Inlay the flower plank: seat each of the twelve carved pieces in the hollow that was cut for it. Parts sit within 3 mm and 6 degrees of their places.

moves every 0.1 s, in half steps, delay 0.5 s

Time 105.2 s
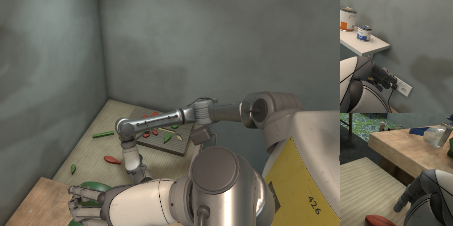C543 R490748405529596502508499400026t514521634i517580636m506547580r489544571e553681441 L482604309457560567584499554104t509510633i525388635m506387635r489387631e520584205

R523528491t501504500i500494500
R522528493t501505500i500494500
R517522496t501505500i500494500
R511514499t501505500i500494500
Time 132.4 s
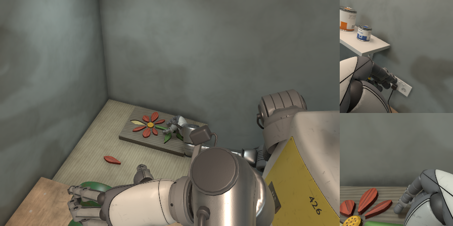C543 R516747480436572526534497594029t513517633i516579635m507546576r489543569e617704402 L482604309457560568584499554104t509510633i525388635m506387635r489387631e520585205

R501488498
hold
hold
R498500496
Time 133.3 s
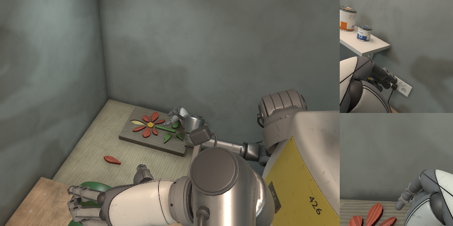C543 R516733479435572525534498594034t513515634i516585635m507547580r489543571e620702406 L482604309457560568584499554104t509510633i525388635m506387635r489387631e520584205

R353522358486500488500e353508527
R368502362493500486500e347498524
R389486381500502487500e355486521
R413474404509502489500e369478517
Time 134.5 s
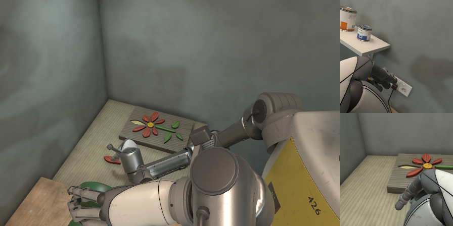C543 R459739427445581522538501592034t513515634i516585635m507547580r489544571e560702416 L482604309457560568584499554104t509510633i525388635m506387635r489387631e520584205

R492528506t500504500i500495500e496512470
R490540512
R488544514i500495500
R488544514t500503500i500496500
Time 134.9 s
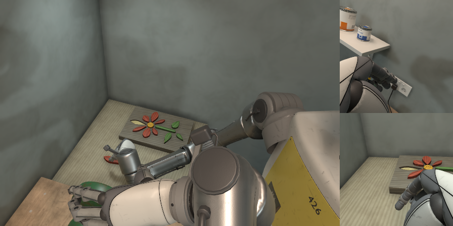C543 R458738426446581522538501592034t513515634i516585635m507547580r489544571e559701416 L482604309457560568584499554104t509510633i525388635m506387635r489387631e520584205

R487542510i500496500
R486536507t500503500i500496500
R490528505t500504500i500496500
R496518502i500496500
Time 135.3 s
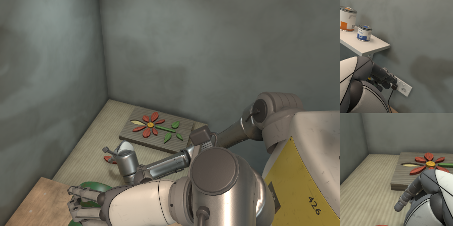C543 R456744427446581522538501593030t513518634i516581635m507547580r489543571e558703412 L482604309457560568584499554104t509510633i525388635m506387635r489387631e520584205

R498508499t501504500i500496500
R500502500t501504500i500496500
Ri500496500
Rt500504500i500496500
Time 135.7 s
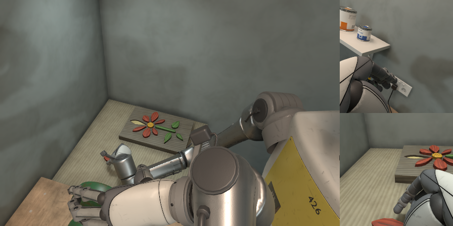C543 R453753430446581522538501592024t514521634i516577635m507547580r489543571e555703410 L482604309457560567584499554104t509510633i525388635m506387635r489387631e520584205

Ri500495500
Ri500497499
Rt500506499i501493498m500500498r500500498
Rt501511497i502490496m500500496r500500497
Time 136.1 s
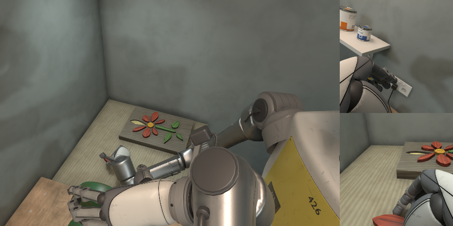C543 R452756430446581522538501593018t514526634i516572635m507547580r489544571e554703409 L482604309457560568584499554104t509510633i525388635m506387635r489387631e520584205

R503494500t501511497i502490497r500500497
R503482500t501512497i502490497m500500497r500500497
R503466500t501512498m500500497r500500497
R503446500t501512498m500500497r500500497e497494516
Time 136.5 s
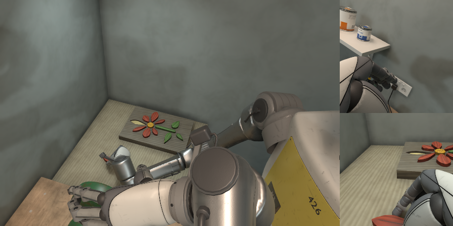C543 R452756430446581522538501593015t515527634i516570635m507547580r489543571e554703409 L482604309457560568584499554104t509510633i525388635m506387635r489387631e520584205

R503430505t501512498m500500497r500500497e497490521
R510432522502500501500t501511497m500500497r500501497e506490529
R520442544503498503500t501511497m500500497r500501497
R532466570
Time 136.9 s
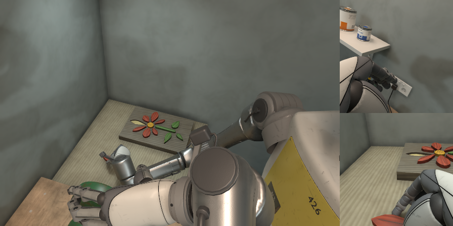C543 R452755430446581522538501593014t515528634i517569635m507547576r489544568e555703410 L482604309457560568584499554104t509510633i525388635m506387635r489387631e520584205

R541484593502496504500t501511498m500501497r500501498
R549496606502496507500e561478563
R552498611502496507500e563472565
R551502612502496507500t501512497m500501499r499501499e560470559
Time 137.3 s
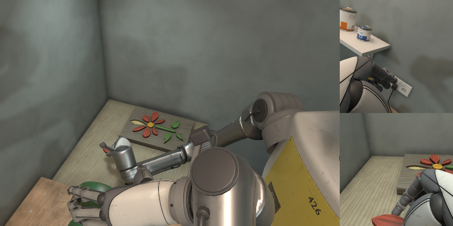C543 R453741433445581522538500593014t515528634i517569635m507547571r489544563e556701414 L482604309457560568584499554104t509510633i525388635m506387635r489387631e520584205

R550506614503496505500e558470552
R549510611503496505500e553470546
R549514606503496505500e547470540
R544516590502496504500e536476528
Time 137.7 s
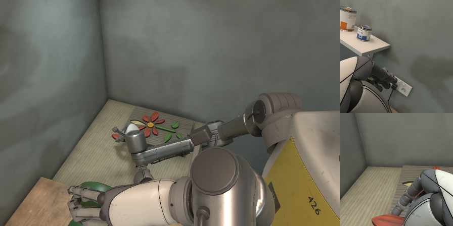C543 R461738453442579521535500594014t515528634i517569635m507548568r489545561e567698426 L482604309457560568584499554104t509510633i525388635m506387635r489387631e520584205

R535516570502498504500e523482520
R522512542
R511508520
R505504504
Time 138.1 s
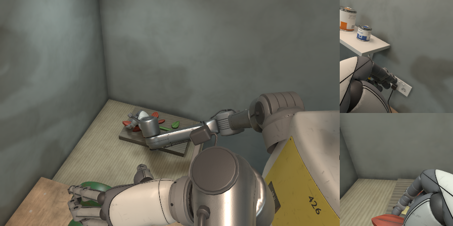C543 R471740477438576521532500595014t515528634i517569635m507549567r488546560e579692437 L482604309457560568584499554104t509510633i525388635m506387635r489387631e520584205

R503500500
hold
hold
R505504497494502500500
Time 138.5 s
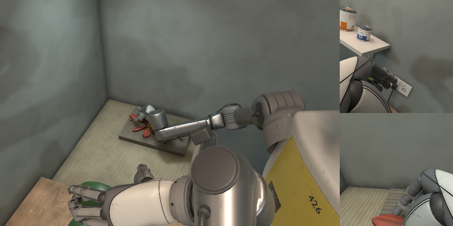C543 R477743490436574520531500595014t515528634i517569635m507549567r488546560e585687442 L482604309457560568584499554104t509510633i525388635m506387635r489387631e520584204

R507512495490504499500
R505514497
R503512500497502500500
R503510500
R504506498498500499500
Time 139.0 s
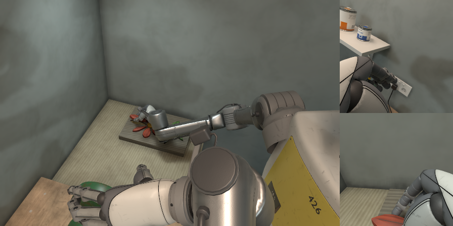C543 R477744490436574520531500595014t515528634i517569635m507549567r488546560e585688442 L482604309457560568584499554104t509510633i525388635m506387635r489387631e520584204

R504504498498500496500
R504502498498500493500
R501502498499500492500
R501500498498500490500
